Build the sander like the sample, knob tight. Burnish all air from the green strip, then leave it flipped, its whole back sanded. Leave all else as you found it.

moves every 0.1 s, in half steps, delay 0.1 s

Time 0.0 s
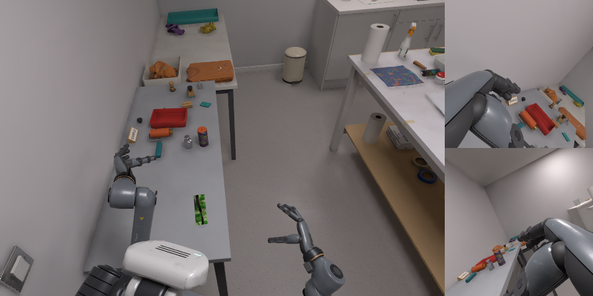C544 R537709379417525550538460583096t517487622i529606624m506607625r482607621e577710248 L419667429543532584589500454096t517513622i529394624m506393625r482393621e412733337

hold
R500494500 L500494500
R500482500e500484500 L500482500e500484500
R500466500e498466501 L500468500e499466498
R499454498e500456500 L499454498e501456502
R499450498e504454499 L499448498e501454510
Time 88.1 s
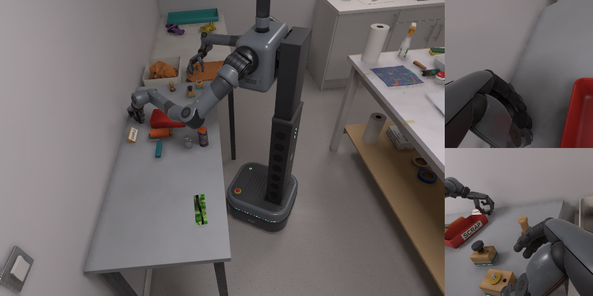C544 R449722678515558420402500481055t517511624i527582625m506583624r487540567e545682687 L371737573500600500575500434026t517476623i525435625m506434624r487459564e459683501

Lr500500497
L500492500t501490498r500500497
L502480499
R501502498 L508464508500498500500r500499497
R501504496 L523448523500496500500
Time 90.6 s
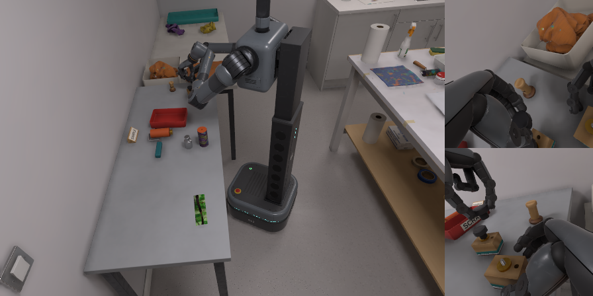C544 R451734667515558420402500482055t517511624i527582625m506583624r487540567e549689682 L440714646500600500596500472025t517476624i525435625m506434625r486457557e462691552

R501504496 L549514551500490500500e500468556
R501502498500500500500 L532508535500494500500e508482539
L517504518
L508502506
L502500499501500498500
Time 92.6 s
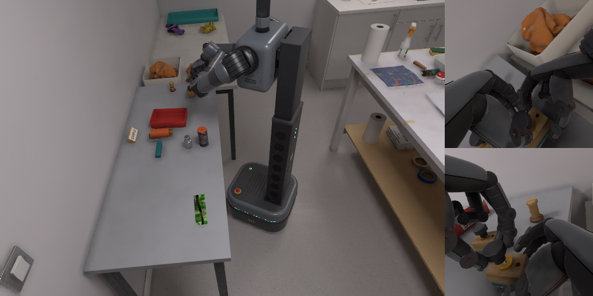C544 R451735666515557419402500482055t517511624i527582625m506583624r487540567e549689682 L454723661500600500598500480025t517476624i525435625m506434625r486457557e465685566

L497508497
L500508500
L502510499
L500500500500500500500
hold
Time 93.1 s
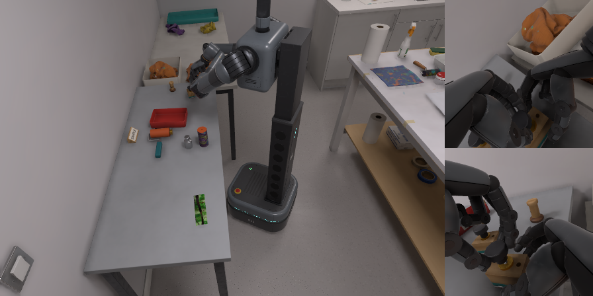C544 R451735666515557419402500482055t517511624i527582625m506583624r487540567e549689682 L453724661499600501598501480025t517476624i525435625m506434624r486457557e465686566

hold
hold
hold
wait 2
L500502500498498499500
L502502501
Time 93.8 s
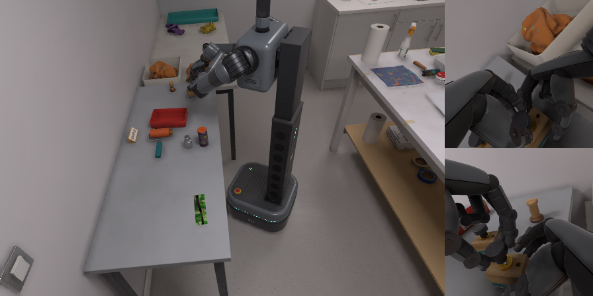C544 R451735666515557419402500482055t517511624i527582625m506583624r487540567e549689682 L453724661499600501598501480025t517476624i525435625m506434625r486457557e465686565

L501502502500500500500
L498502501
hold
L496502499
L495502497
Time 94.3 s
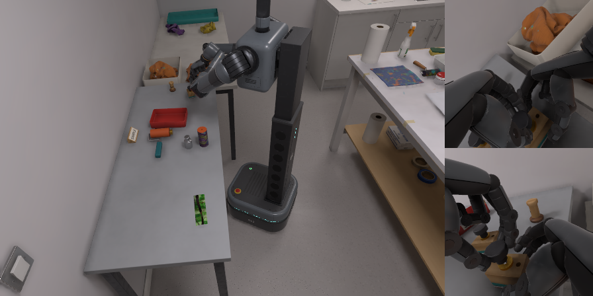C544 R451735666515557419402500482055t517511624i527582625m506583624r487540567e549689682 L453724661500600500598500480025t517476624i525435625m506434625r486457557e465685566

L497502497
L499504496
L501502496
L503502495
hold
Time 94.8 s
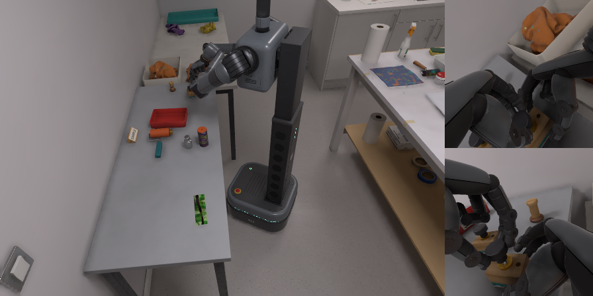C544 R451735666515557419402500482055t517511624i527582625m506583624r487540567e549689682 L453724661500600500598501480025t517476624i525435625m506434625r486457557e465686565

L504504499
L504504501
L503502503
hold
L501502504
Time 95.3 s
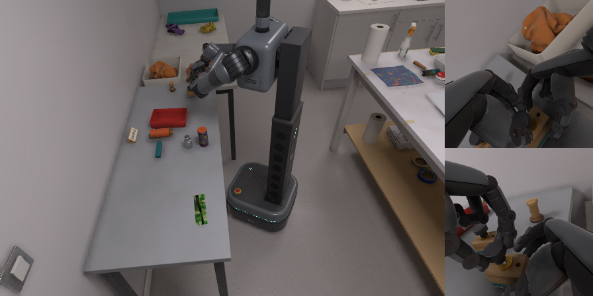C544 R451735666515557419402500482055t517511624i527582625m506583624r487540567e549689682 L453724661499600500598501480025t517476624i525435625m506434625r486457557e465686566

L499502504
L499502502
L498502499
L497502497
hold
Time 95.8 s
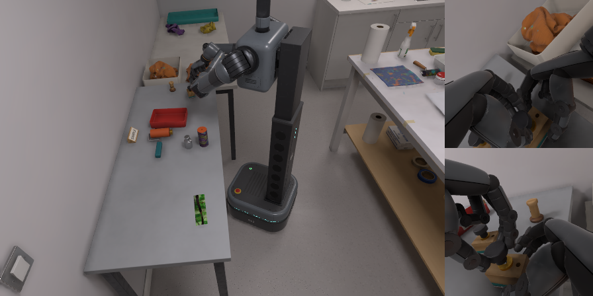C544 R451735666515557419402500482055t517511624i527582625m506583624r487540567e549689682 L453724661500600500598500480025t517476624i525435625m506434625r486457557e465686566

hold
hold
L499506498
L499508498
L498512499
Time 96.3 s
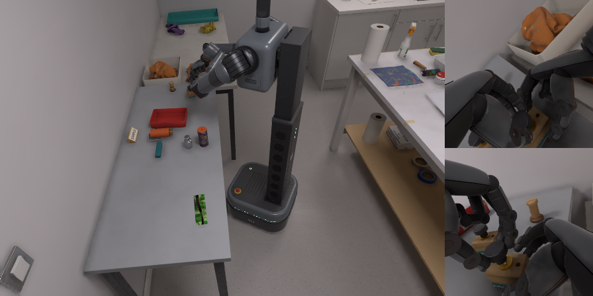C544 R451735666515557419402500482055t517511624i527582625m506583624r487540567e549689682 L453724661499600500598501480025t517476624i525435625m506434625r486457557e465686566

L498516499498500499500
L500500500500500500500
L498500499500500500500
hold
hold
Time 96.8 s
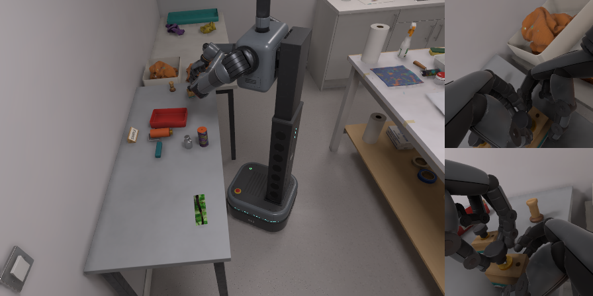C544 R451735666515557419402500482055t517511624i527582625m506583624r487540567e549689682 L453724661499600500598501480025t517476624i525435625m506434625r486457557e465686566

L500502500
hold
hold
L501502502
L501502504
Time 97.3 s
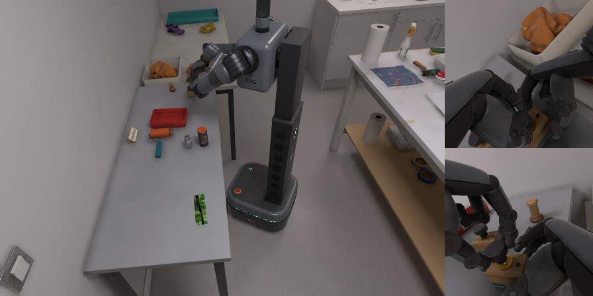C544 R451735666515557419402500482055t517511624i527582625m506583624r487540567e549689682 L453724661499600500598501480025t517476624i525435625m506434625r486457557e465686566

L499502502
L496502501
L496502499
L495502497
L497502495
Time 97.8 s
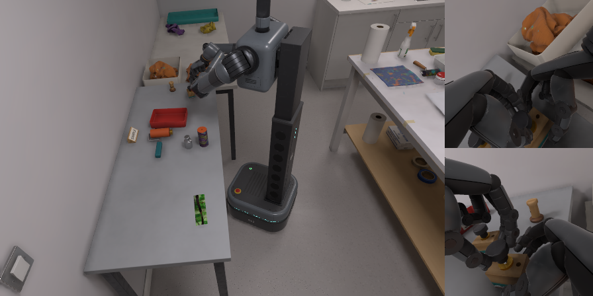C544 R451735666515557419402500482055t517511624i527582625m506583624r487540567e549689682 L453724661499600500598501480025t517476624i525435625m506434625r486457557e465686566

L498502494
L501500496
L503500497
L506502498
L506502500
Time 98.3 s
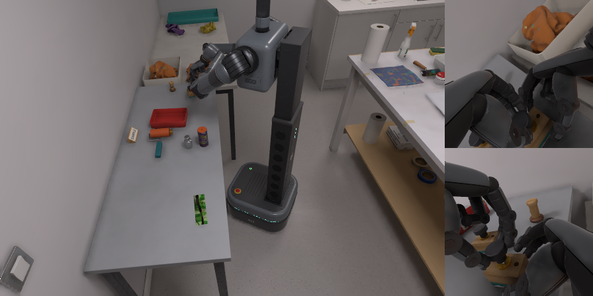C544 R451735666515557419402500482055t517511624i527582625m506583624r487540567e549689682 L453724660499600500598501480025t517476624i525435625m506434625r486457557e465686565

L505502503
L503502503
L503502503
L501502504
L499504504
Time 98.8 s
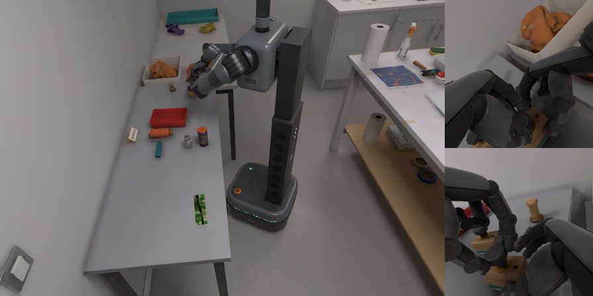C544 R451735666515557419402500482055t517511624i527582625m506583624r487540567e549689682 L454725661499600500598501480025t517476624i525435625m506434625r486457557e466687565

L497504503
L496504499
L495504497
hold
hold
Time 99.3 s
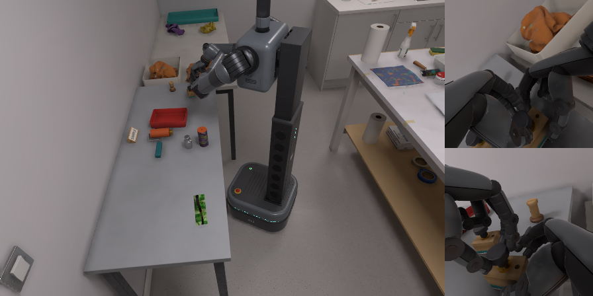C544 R451735666515557419402500482055t517511624i527582625m506583624r487540567e549689682 L453725661499600500598501480025t517476624i525435625m506434625r486457557e466686566

hold
L498504499498500499500
L498506499
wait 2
Rt500504500i500496500m500496500 L498508499499502498500
Rt500505500i500495500m500495500 L498508499499504498500
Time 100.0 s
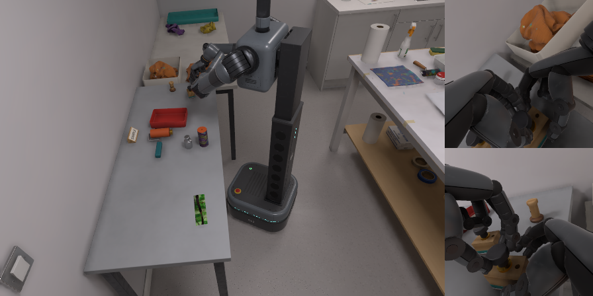C544 R451735666515557419402500482055t517511624i527582625m506583624r487540567e549689682 L453725661500600500598500480025t517476624i525435625m506434625r486457557e466686566

Rm500495500 L499506496500508500500
Rt500504500i500495500m500495500 L499506498498514501500
Rt500504500i499495500m500495500 L498506499498524501500
Rt500504500i499494500m500495500 L498506499500536500500
Rt500499500i499494500m500495500 L499506498500552500500
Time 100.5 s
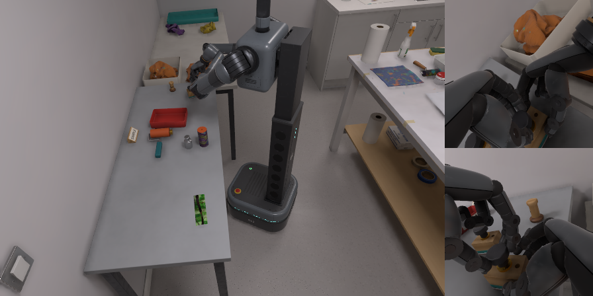C544 R451735666515557419402500482043t517516624i526575625m506575624r487540567e549689682 L453725661500600499595500469025t517476624i525435625m506434624r486457557e464686563

Ri499494500m500495500 L499506498500568500500e458486449
R498502501i499494500m500495500 L499506498499584498500
R498504501i500499500m500495500 L499506498498592499500
R500504500m500495500 L499506498500596500500
Rt500513498i499493498m500497498r500500499 L499506498500596500500
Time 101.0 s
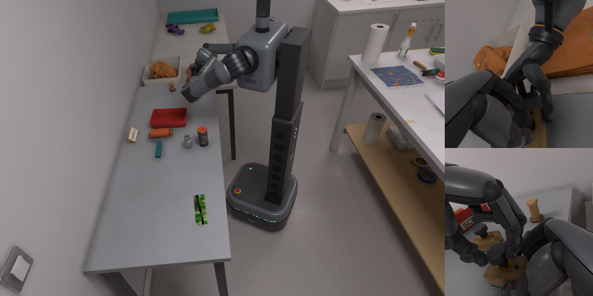C544 R451735666515557419402500482038t517514624i525568625m506569625r487540567e549689682 L454725661500600499557499417025t517476624i525435625m506434624r486457557e454682551

Rt501524496i499487497m500492497r500500497 L499506496499596498500
Rt502532492i499484495m500488495 L499506496499596498500
Rr500500497 L497506497500594500500
Rt503531492i499483495m500486495r500500497 L498506499500592500500
Rt503530492r500500497 L498506499499592498500
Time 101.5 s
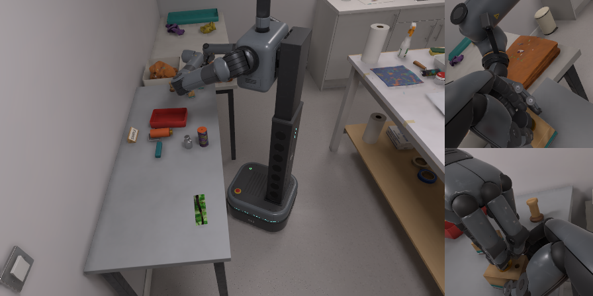C544 R451736666515557419402500482034t516517624i525568625m506568624r487540564e549689682 L454726661498600499472499404025t517476624i525435625m506434624r486457557e445668549

Rr500500497 L498506499499594498500
L498506499499596498500
Rr500500497 L498506501500594500500
L500504500500562500500t499489497m500504498
hold
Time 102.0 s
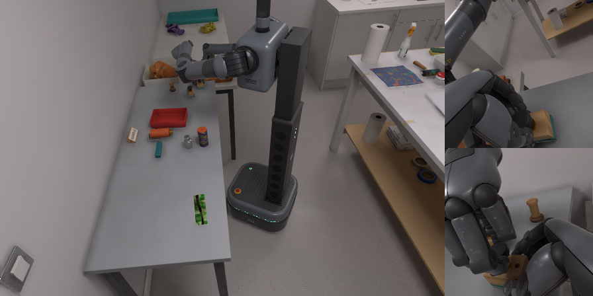C544 R451736666515557419402500482034t516518624i525568625m506568624r487540560e549689682 L454726661499600501409500458025t518476624i525434625m506434624r486457557e451662569

Rr500501498
L499504498500502500500
hold
Rr500502499
hold
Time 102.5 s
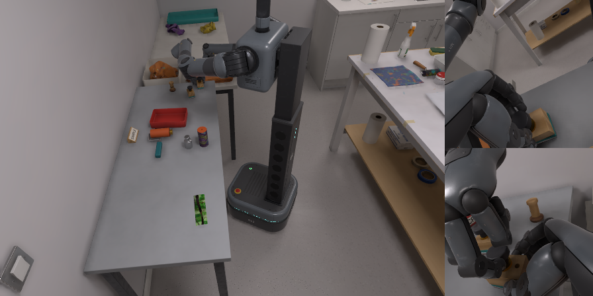C544 R451736666515557419402500482034t516518624i525568625m506568624r487541557e549689682 L454726661499600501405500468025t516476623i525435625m506434624r486457557e453661573

L498500501
L498498501
Lt502489498
R500502500 L500498500
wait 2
L498498501500498500500t501494499i500504499m500502499
L500498500500494500500t500499500i500501500m500501500
L500498500500492500500t500501500i500499500m500499500
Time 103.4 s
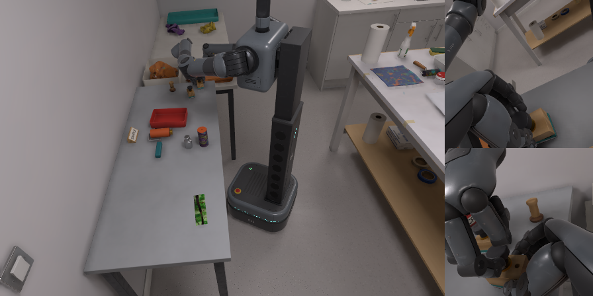C544 R451736666515557419402500482034t516518624i525568625m506568624r486543556e549689682 L454725661499600501405500467026t516476623i525435625m506434624r486457557e453662572

L500498500500488500500t500502500i500498500m500498500
L500500500500472500500t500502500i500498500m500498500
L498500501500454500500t500503500i500497500m500497500
L498500501500432500500t500506500i501491500m500493500r500501503e465508431
R500504500 L500502500500414500500t501503500r500501505
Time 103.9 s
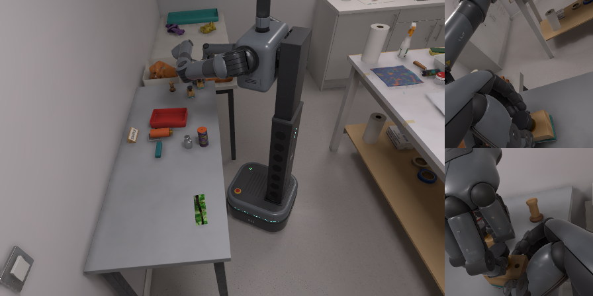C544 R451736666515557419402500482034t516518624i525568625m506568624r486543556e549689682 L453725661499600500415499448031t516479624i525432625m506431624r486457557e450663565

L501502498500406500500m500495500r500501505
L502500499502408499500r500501505e494536437
R500506500 L501500502502408499500r500501505
L501502502502406499500r500501504
L499500502502406499500i500501500r500501503
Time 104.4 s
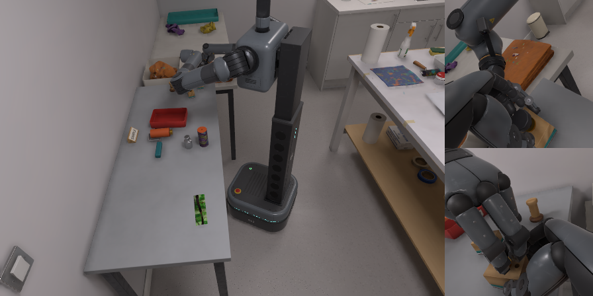C544 R451736666515557419402500482034t517518624i525568625m506568624r486543556e549689682 L453725661499600499490499401042t517482624i526424625m506425624r487459565e446672547

L499502502500404500500
L499502502500402500500
L499502502501402502500
L496502501499402502500e544526557
L496502501498402501500
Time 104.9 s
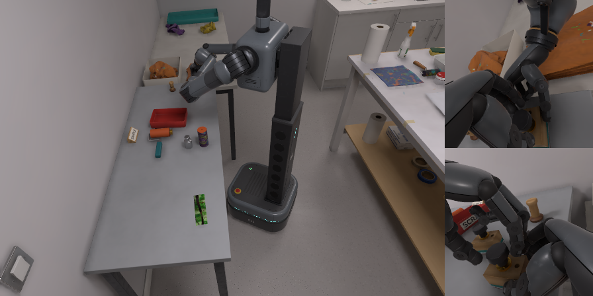C544 R451736666515557419402500482034t517517624i525568625m506568624r486543556e549689682 L454725661501600500564499423041t517482624i526425625m506425624r487460567e455683552

L496502501498402501500e551508576
L498502501498402501500
L500500500496402501500e553482583
L502502499496406501500e536456582
L499500498496436501500e517458556
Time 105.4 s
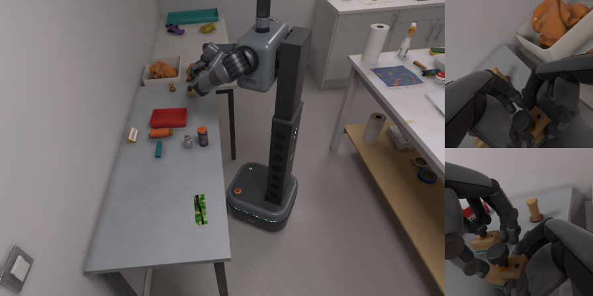C544 R451736666515557419402500482034t517518624i525568625m506568624r486543556e549689682 L453725661502600501600498503041t517482624i526425625m506425624r487460567e468684571

L499500498498472501500
L499500498
hold
hold
hold
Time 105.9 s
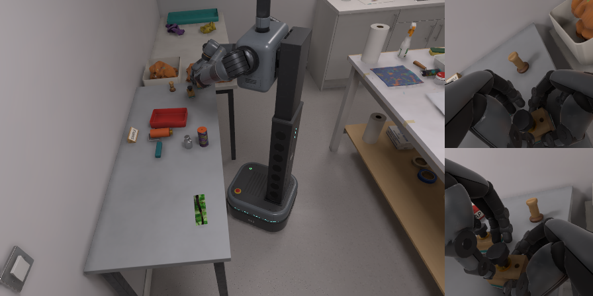C544 R451736666515557419402500482034t517517624i525568625m506568624r486543556e549689682 L453725661501600500595499532041t517482624i526425625m506425624r487460567e470679578

hold
L496500501
hold
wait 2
L501500502500504500500t500495500i499506499m500504500
L501500502500506500500m500505500e489492497
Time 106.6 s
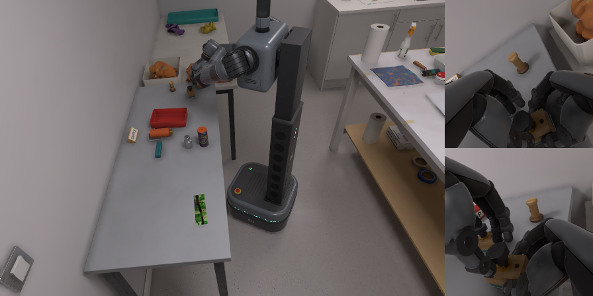C544 R451736666514557419402500482034t517517624i525568625m506568624r486543556e549689682 L453725661501600500595499531039t517481624i526426625m506425624r487460567e470678578

L498502501500506500500t500495500i499506500e482488496
L498502501500506500500t500496500i500504500m500505500e484488496
L498500501500508500500t500496500i500504500m500505500e484490494
L500500500500514500500t500501500i500505500e479488491
L500500500500528500500m500505500e468486481
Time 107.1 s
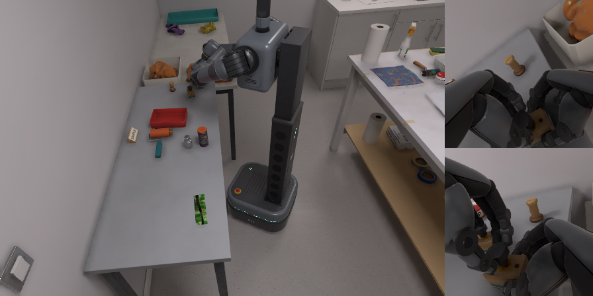C544 R451736666514557419402500482034t517517624i525568625m506568624r486543556e549689682 L453725661500600500597500525028t517477624i525433625m506432624r487460567e466676577

L500500500500544500500t500498500i500500499m500501500
L500502500500572500500t500492499i500502499m500502499r500500499
L501502502499596498500t501487497i500504498m500503498r500500497
L500502500499608498500t500489498
L500500500500610500500t500489498i500506499m500505499r500500497
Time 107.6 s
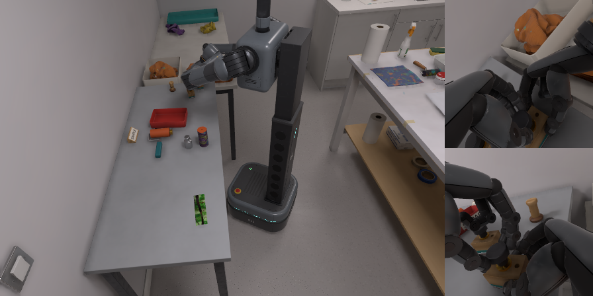C544 R451736666514557419402500482034t517517624i525568625m506568624r486543556e549689682 L453725661500600499593499463025t517475623i525433624m506434624r487460565e455673566

L500500500500610500500t500489497m500506498r500500497e451464430
L502502499502610499500t500488497i499507499r500500497
L502502499501608498500r500500497
L502502499499602498500r500500497e472432489
R500506500 L500502500499592498500
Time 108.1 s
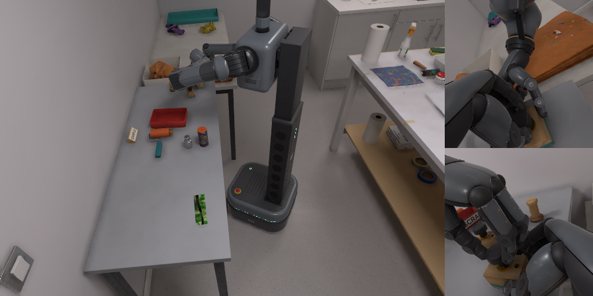C544 R451736666515557419402500482034t517517624i525567625m506568624r486543556e549689682 L454726661499600499509499400025t516475623i525434625m506434624r487460560e441659549

L500502500499578498500r500499497
L498502501499572498500
L498502501500572500500
L499502502500576500500r500499499e521528540
L498504501498580501500
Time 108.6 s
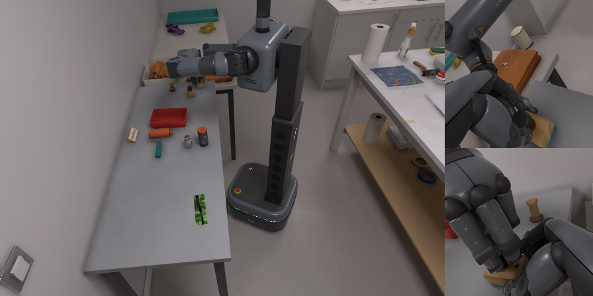C544 R451736666514557419402500482034t517517624i525568625m506568624r486543556e549689682 L453726661498600500449499414025t517475623i525434625m506434624r487459557e441652555

L500504500498592501500
L500504500498600501500
L502504499499570498500
hold
L500504500498506501500
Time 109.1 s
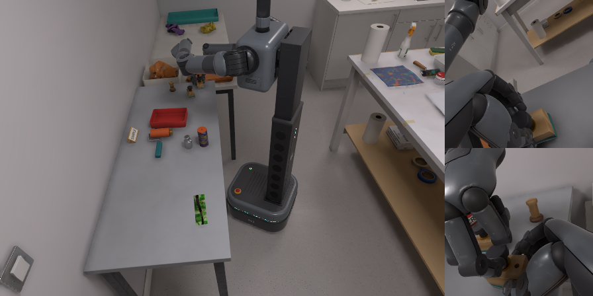C544 R451736666514557419402500482034t517517624i525567625m506568624r486543556e549689682 L454726661500600501405500468025t517476623i525435624m506435624r487458557e452657573

hold
hold
L501504502498498501500t501489498i500504499m500503499r500499500
L500504500498494501500t500496500i500501500m500501500
L500504500500492500500t500501500i500499500m500499500r500501500
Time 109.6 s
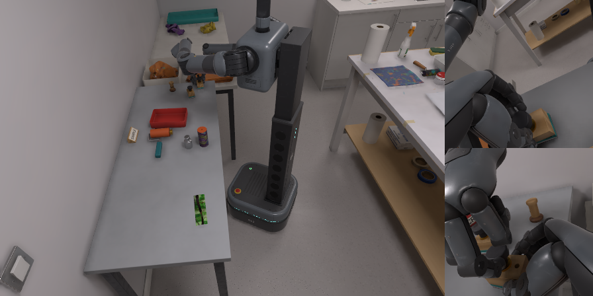C544 R451736666514557419402500482034t517517624i525567625m506568624r486543556e549689682 L454725661499600501405500468025t517476623i525435624m506435624r486457557e453657574

L500504500500486500500t500501500m500499500r500501500
L500504500498472501500t500501500i500498500m500498500
L498502501498454501500t500501500i500497500m500497500e469496452
L498500501500432500500t501504500i501493500m500494500r500500501
L498500501500416500500t501506499i501492500m500493500r500501505
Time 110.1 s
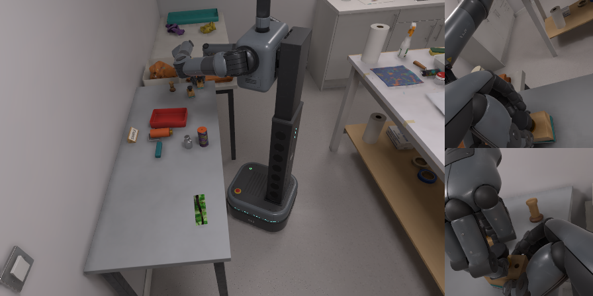C544 R451736666514557419402500482034t517517624i525567625m506568624r486543556e549689682 L454726661499600500418499443031t516479624i525432625m506432624r487458557e448657567

L500500500500416500500t500503500m500494500r500502506
L501500502502424499500r500502506
L501500502502428499500t500499500r500500505e486492462
L501500502502428499500r500500504
L501500502502426499500
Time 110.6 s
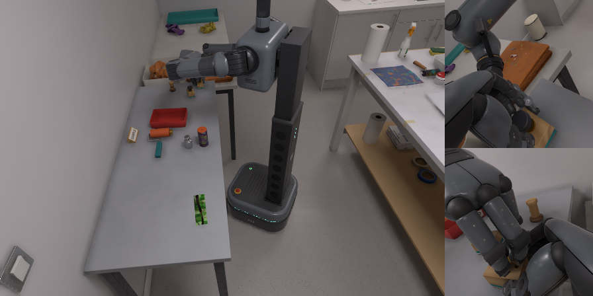C544 R451736666514557419402500482034t517517624i525567625m506568624r486543556e549689682 L454726661499600499477499403041t517483624i526425625m506425624r487460565e441653553

L500500500502418499500
L499500502500408500500
L497500503500404500500
L495500503500402500500e532548537
L494500502500402500500
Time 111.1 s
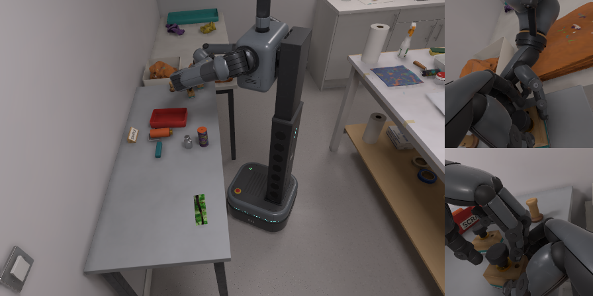C544 R451736666514557419402500482034t517517624i525567625m506568624r486543556e549689682 L454726661501600499554499416041t517482623i526425625m506425624r487460566e444666551

L496502501499402502500e543532563
L498502501498400501500
L498500501498402501500
L498502499498402501500e565514576
L499502498498402501500e564494578
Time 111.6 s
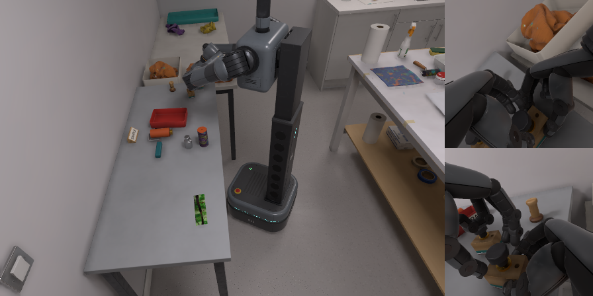C544 R451736666514557419402500482034t517517624i525567625m506568624r486543556e549689682 L453725661501600501600499499041t517482623i526425625m506425624r487460566e460675571

L499500498496428501500e545482561
L500500500496466501500
L499502498
hold
hold
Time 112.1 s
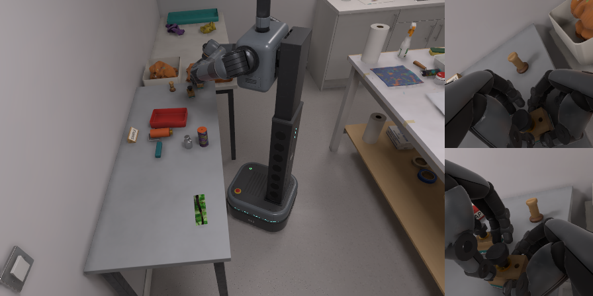C544 R451736666514557419402500482034t517517624i525567625m506568624r486543556e548689682 L453725661500600500595500532041t517482623i526425625m506425624r487460566e466673579

hold
L501500502500502500500t500497500i500503500m500502500e493494498
L498500501500504500500t500495500i500505500m500504500e487488497
L498500501499506498500e487486497
L498500501499506498500t500496500i500505500m500504500e488488495
